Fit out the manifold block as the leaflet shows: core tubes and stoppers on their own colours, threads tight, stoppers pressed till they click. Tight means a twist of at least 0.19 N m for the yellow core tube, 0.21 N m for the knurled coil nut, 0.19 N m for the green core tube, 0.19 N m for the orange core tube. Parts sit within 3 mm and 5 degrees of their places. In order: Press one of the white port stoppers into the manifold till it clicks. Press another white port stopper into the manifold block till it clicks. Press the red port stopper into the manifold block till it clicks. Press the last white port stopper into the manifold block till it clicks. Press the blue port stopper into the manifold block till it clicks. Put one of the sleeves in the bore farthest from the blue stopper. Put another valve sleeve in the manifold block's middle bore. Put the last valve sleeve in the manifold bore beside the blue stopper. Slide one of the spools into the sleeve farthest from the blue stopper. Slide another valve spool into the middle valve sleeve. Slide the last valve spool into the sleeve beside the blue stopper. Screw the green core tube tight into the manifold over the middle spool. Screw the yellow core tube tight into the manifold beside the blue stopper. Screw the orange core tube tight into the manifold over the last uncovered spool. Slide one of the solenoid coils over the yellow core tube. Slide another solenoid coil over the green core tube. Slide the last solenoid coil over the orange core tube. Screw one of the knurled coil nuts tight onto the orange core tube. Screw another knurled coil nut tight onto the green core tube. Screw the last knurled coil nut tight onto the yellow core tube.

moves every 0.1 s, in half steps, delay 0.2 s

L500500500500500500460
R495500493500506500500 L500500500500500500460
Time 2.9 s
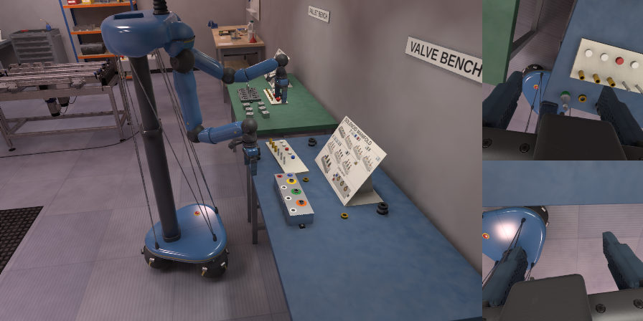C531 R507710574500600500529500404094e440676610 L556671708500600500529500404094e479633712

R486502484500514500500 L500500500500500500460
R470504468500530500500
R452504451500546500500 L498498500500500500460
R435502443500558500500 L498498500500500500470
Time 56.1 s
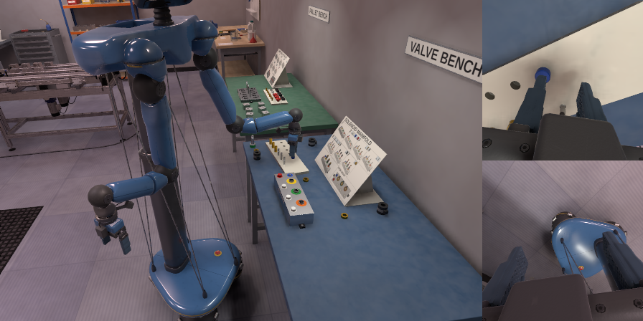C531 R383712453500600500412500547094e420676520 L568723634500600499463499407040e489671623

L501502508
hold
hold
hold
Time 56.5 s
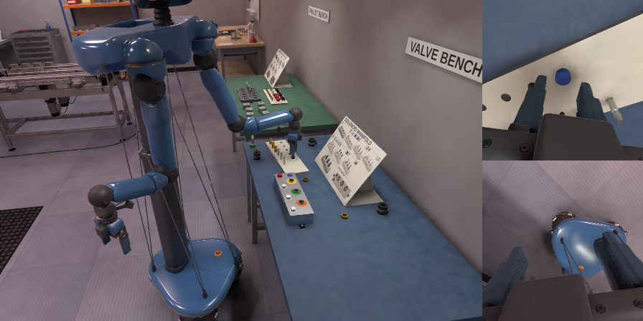C531 R383712453500600500412500547094e420676520 L569725639500600500463500407040e490670625

L500508500
L500516500
L500526500
L500532498
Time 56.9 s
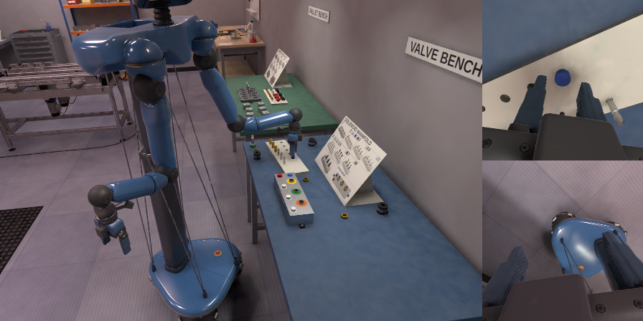C531 R383712453500600500412500547094e420676520 L569726639500600500463500407040e490670625

L500528500
L500518500
hold
hold
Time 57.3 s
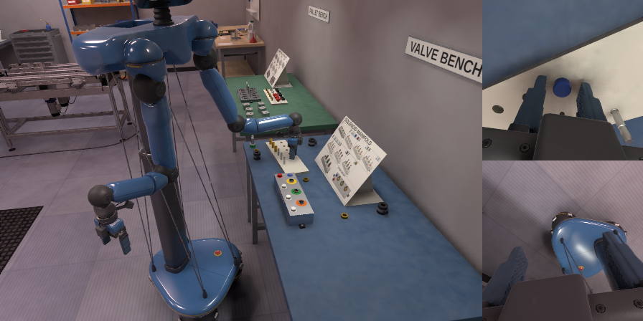C531 R383712453500600500412500547094e420676520 L569732639500600500463500407040e490670625

hold
L500500500500500500460
hold
hold
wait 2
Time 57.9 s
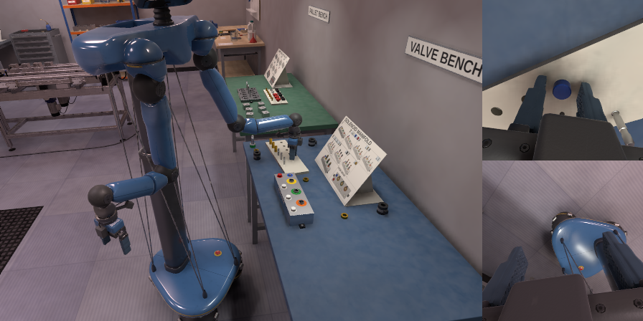C531 R383712453500600500412500547094e420676520 L569733639500600500463500407034e490670625

hold
L500490500
L500474500
L498460500
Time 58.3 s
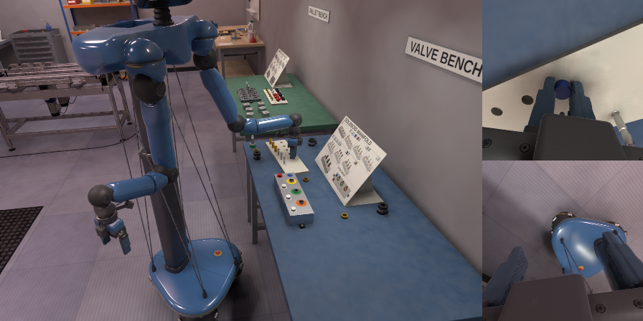C531 R383712453500600500412500547094e420676520 L569733639500600500463500407021e490670625

L498454500
L500462500
L500482500
hold
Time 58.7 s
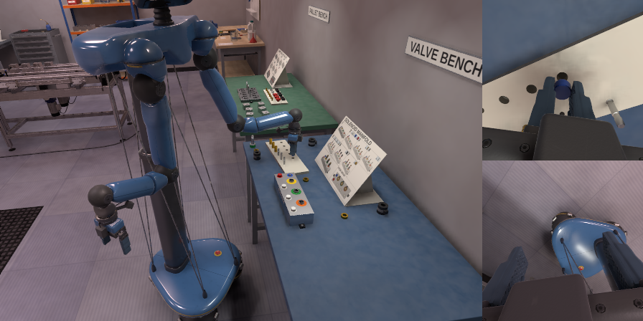C531 R383712453500600500412500547094e420676520 L569725639500600500463500407021e490670625

hold
L497496490
L495492475
L490488454
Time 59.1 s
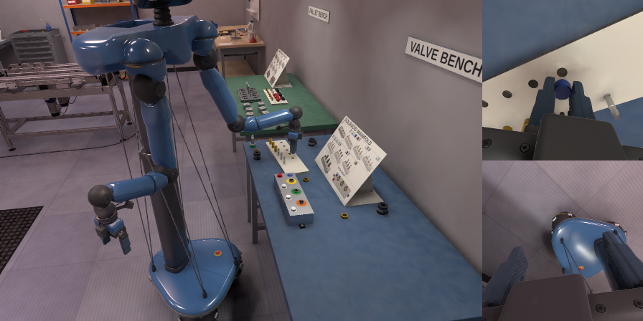C531 R383712453500600500412500547094e420676520 L569723639500600500463500407021e490670625

L486486436
L486486422
L483486415
L481486413
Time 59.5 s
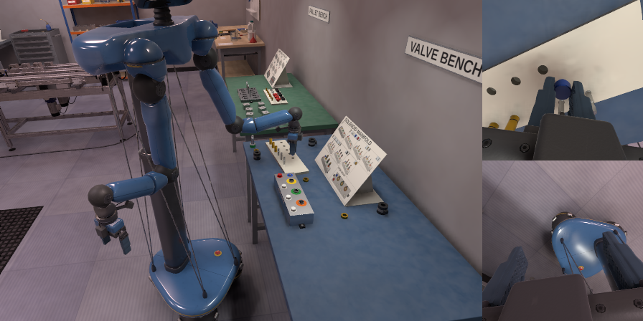C531 R383712453500600500412500547094e420676520 L567720629500600500463500407021e488671622

L483486413
L483488413
L481488413
L481492413
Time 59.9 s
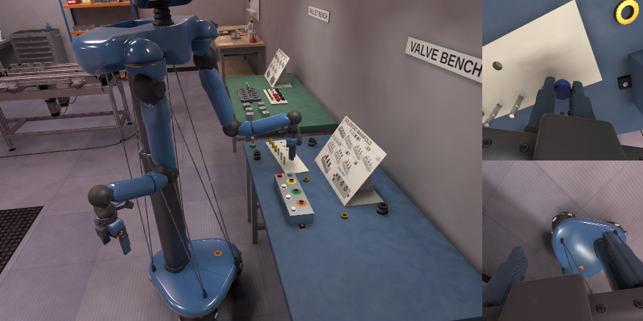C531 R383712452500600500412500547094e420676520 L563717610500600500463500407021e484672617

L483496415
L484500421
L487504430
L491506448
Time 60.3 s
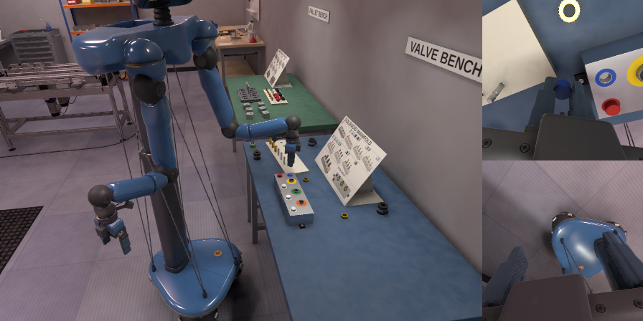C531 R383712453500600500412500547094e420676520 L559715591500600500463500407021e483672612

L492506469
L496504485
hold
hold
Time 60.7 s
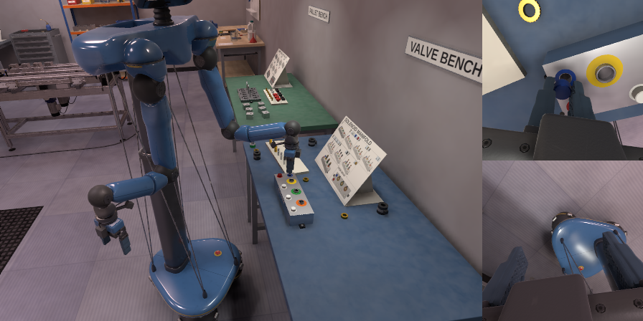C531 R383712452500600500412500547094e420676520 L556717579500600500463500407021e484672609

L502504502
L502510500
L502514500
L500516500
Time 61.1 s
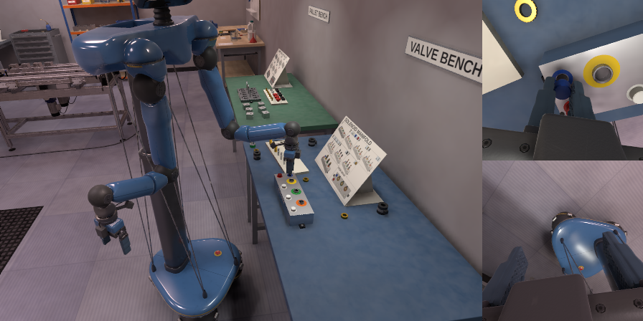C531 R383712453500600500412500547094e420676520 L556717579500600500463500407021e484672609

L500518500
L500518500
L500516500
L500516500
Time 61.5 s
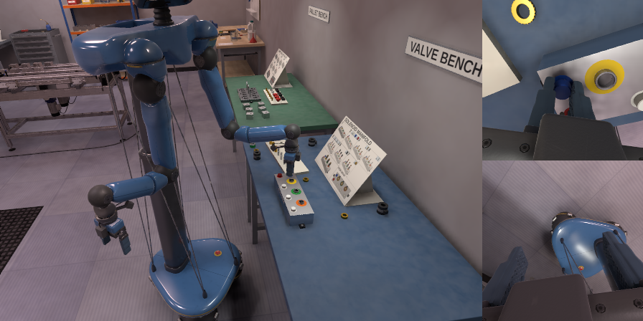C531 R383712452500600500412500547094e420676520 L557721579500600500463500407021e483672609

hold
hold
L500508500
L500502502
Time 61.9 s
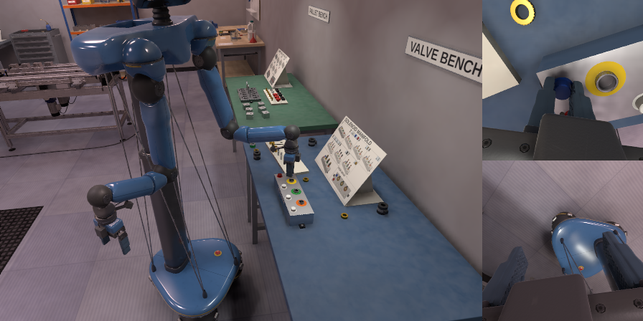C531 R383712453500600500412500547094e420676520 L557722579501600500463500407021e483672609

L500500500
hold
L500500500
hold
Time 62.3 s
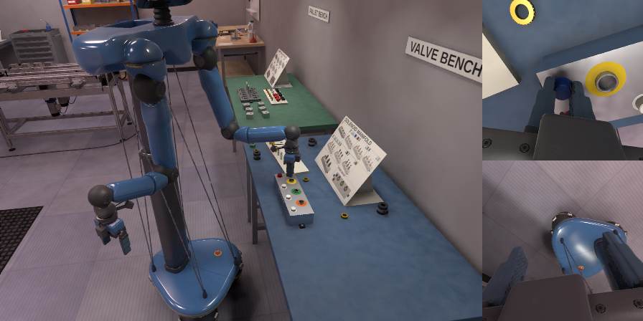C531 R384712452500600500412500547094e420676520 L557722579500600500463500407021e483672609

L500500500500500500515
hold
hold
hold
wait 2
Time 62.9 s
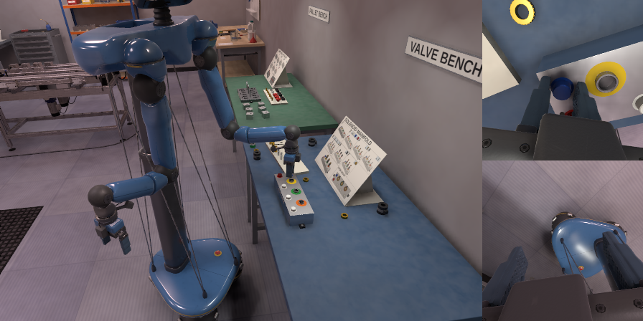C531 R383712452500600500412500547094e420676520 L557722579500600500463500407036e483672609

L500496500
L500480500
L500464502
L498464514
L494472529
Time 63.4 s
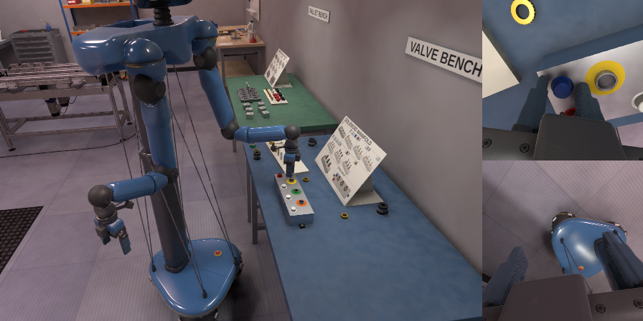C531 R383712453500600500412500547094e420676520 L557720579500600500463500407036e483672609

L491480553
L488486575
L484492591
L483496599
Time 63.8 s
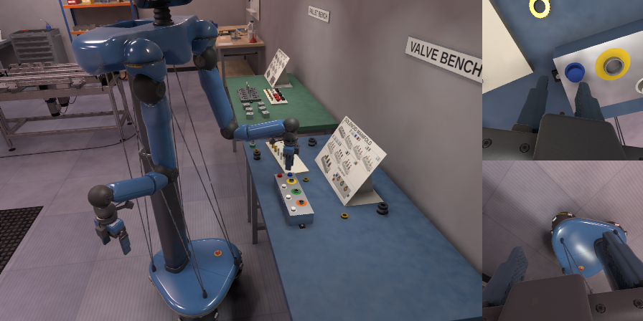C531 R383712452500600500412500547094e420676520 L556713585500600500463500407036e482673611

L483498603
L485502603
L485506603
L485506603
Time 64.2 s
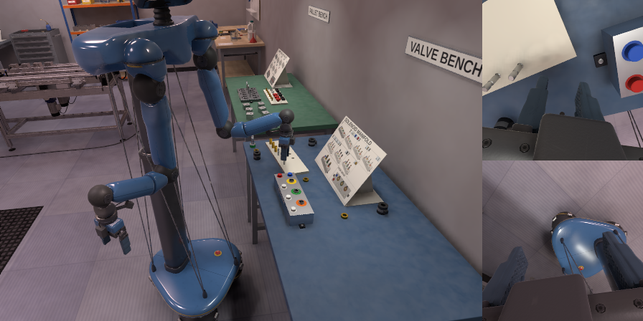C531 R383712453500600500412500547094e420676520 L552712607500600499463499407036e476674617

L483506603
L485508603
L485510603
L484510605
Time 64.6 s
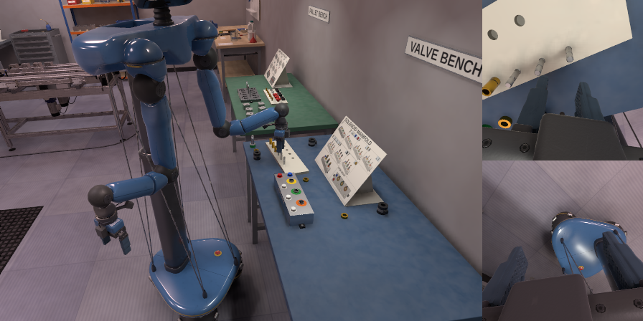C531 R383712452500600500412500547094e420676520 L549713629500600499463499407036e472675620

L485508603
L485508603
L484510605
L485510603
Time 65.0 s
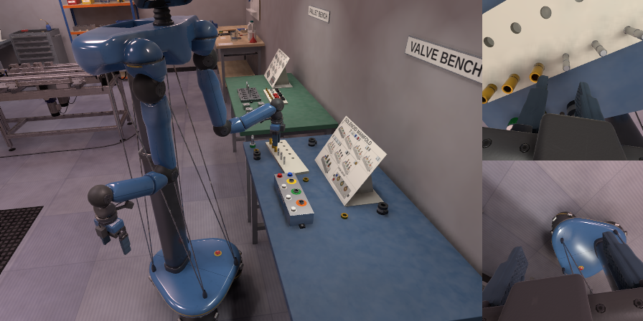C531 R383712453500600500412500547094e420676520 L545715652500600499463499407036e472675624

L486508595
L487508585
L492508561
L495506538
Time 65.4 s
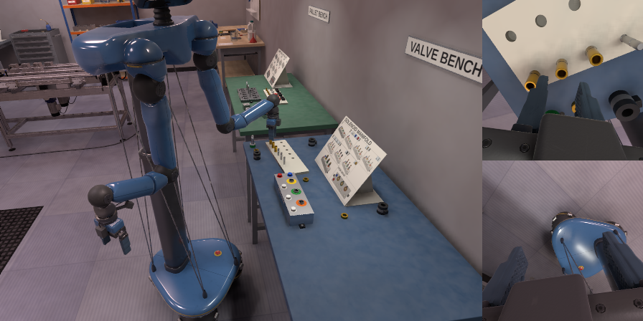C531 R383712453500600500412500547094e420676520 L541717674500600499463499407036e476673631

L498502518
hold
hold
hold
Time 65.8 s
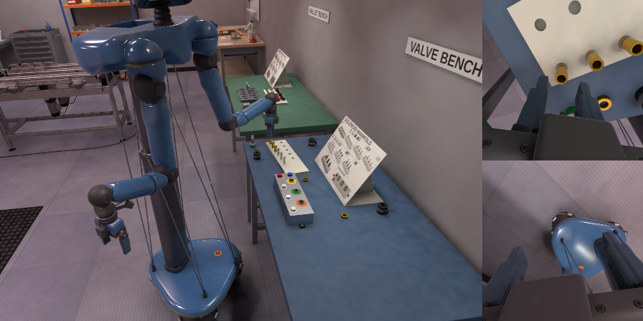C531 R383712453500600500412500547094e420676520 L540719683500600500463500407036e478672634

hold
L502508500
L502516500
L500526500
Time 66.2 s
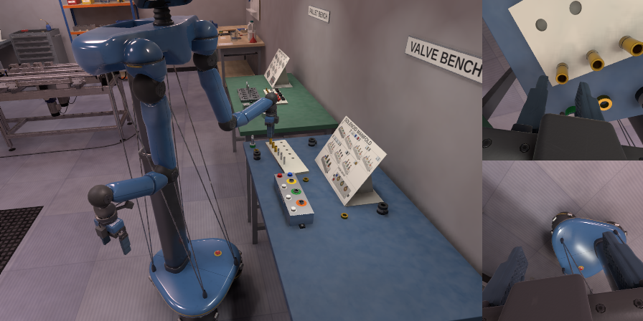C531 R383712452500600500412500547094e420676520 L540719683500600500463500407036e478672634

L500532500
L500526500
L500516500
L500508500
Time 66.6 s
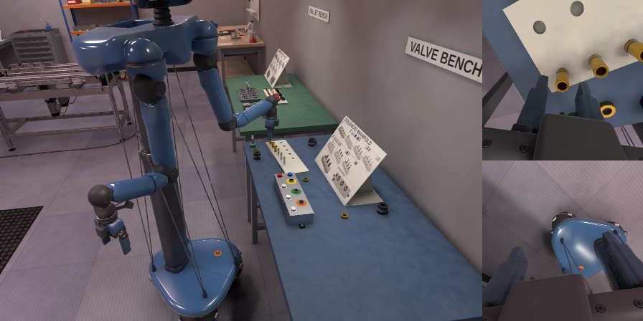C531 R383712453500600500412500547094e420676520 L540723683500600500463500407036e478673634

hold
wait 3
L500500500500500500464
hold
hold
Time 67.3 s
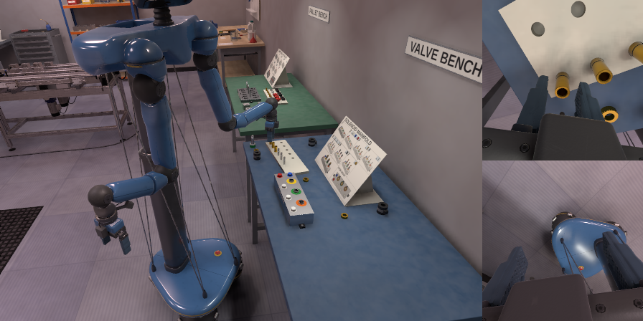C531 R383712453500600500412500547094e420676520 L540726683500600500463500407036e478673634

hold
hold
hold
hold
hold
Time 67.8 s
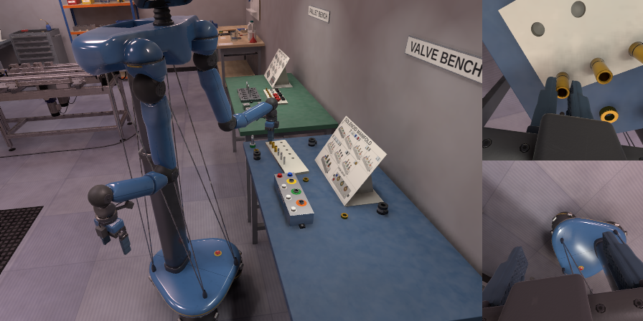C531 R383712453500600500412500547094e420676520 L540726683500600500463500407017e478673634

L500490500
L500474500
L500460500
L498452500
L498462500
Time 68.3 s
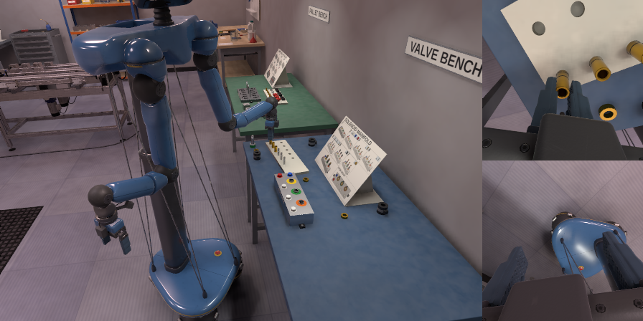C531 R383712453500600500412500547094e420676520 L540724684500600500463500407017e478673634

L500482500
hold
hold
hold
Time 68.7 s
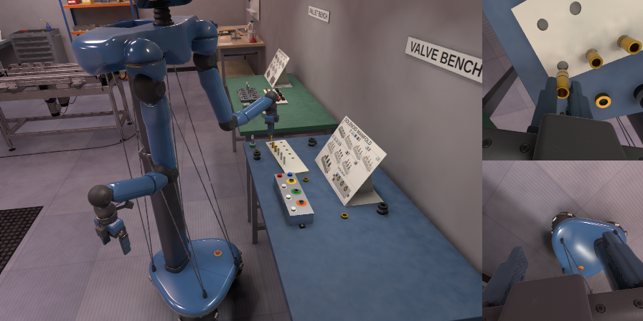C531 R383712452500600500412500547094e420676520 L540716683500600500463500407017e479672635

L506482489
L514468474
L526466453
L535470432
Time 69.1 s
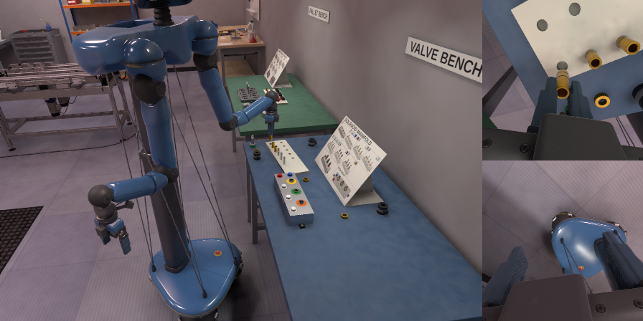C531 R384712453500600500412500547094e420676520 L541715683500600500464500407017e479672635

L537478416
L538486408
L535492404
L531494401
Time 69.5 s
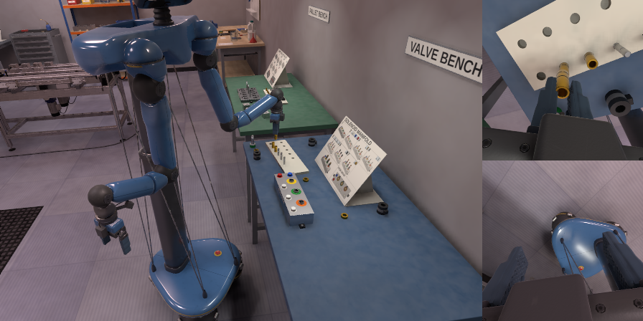C531 R383712453500600500412500547094e420676520 L548709668500600500463500407017e481672631

L527496401
L523498400
L519500398
L515500397
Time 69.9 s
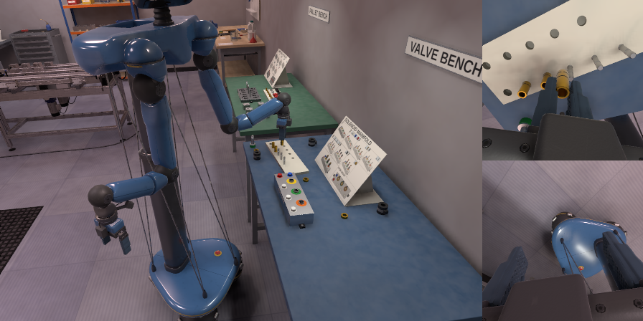C531 R383712453500600500412500547094e420676520 L555707647500600501463501407017e482673625

L513500397
L511500397
L507498398
L505494398
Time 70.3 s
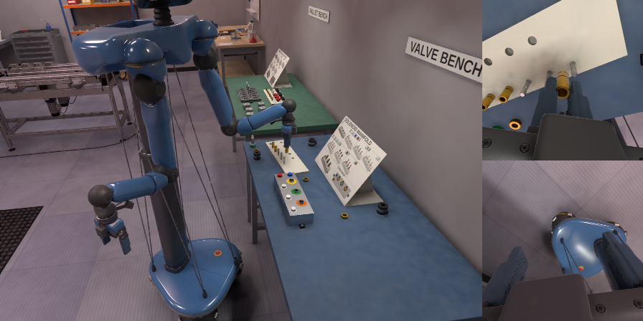C531 R383712453500600500412500547094e420676520 L558707624500600501463501407017e482673620

L505492396
L503492398
L501490397
L503488398
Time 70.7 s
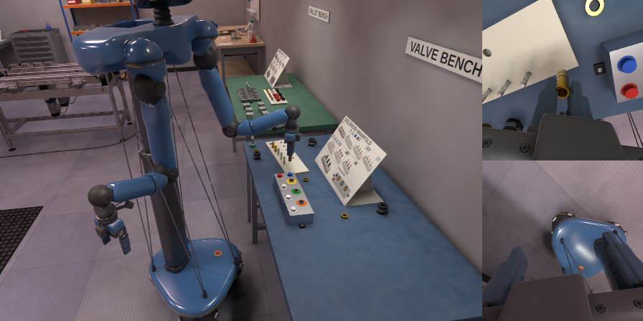C531 R383712453500600500412500547094e420676520 L560706601500600501463501407017e485672614

L501490397
L501492395
L501496395
L501498397
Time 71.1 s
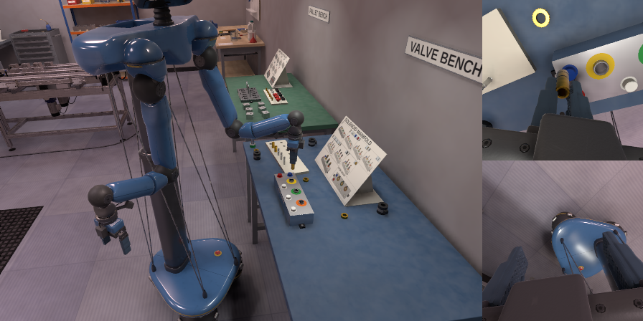C531 R383712453500600500412500547094e420676520 L560704578500600501463501407017e489670606

L501500397
L503504398
L505508398
L507510398
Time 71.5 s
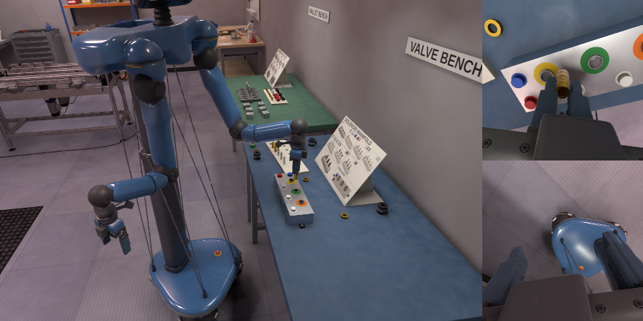C531 R383712452500600500412500547094e420676520 L560704555500600501463500407017e495665596

L508510406
L509512418
L508512440
L505508462
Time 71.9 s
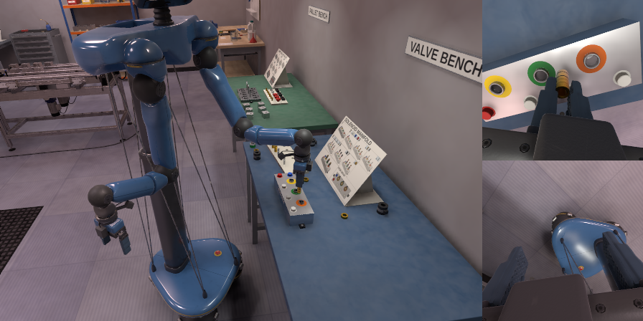C531 R383712452500600500412500547094e420676520 L561707533500600501464501407017e501657583

L504504484
hold
L500500502
hold
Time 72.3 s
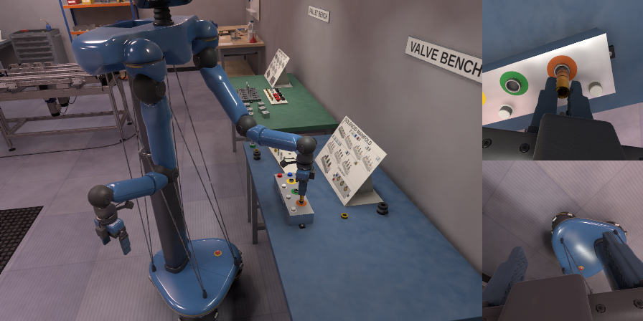C531 R384712452500600500412500547094e420676520 L562709523500600500463500407017e504652577

hold
L500504502
L500508502
L500512502
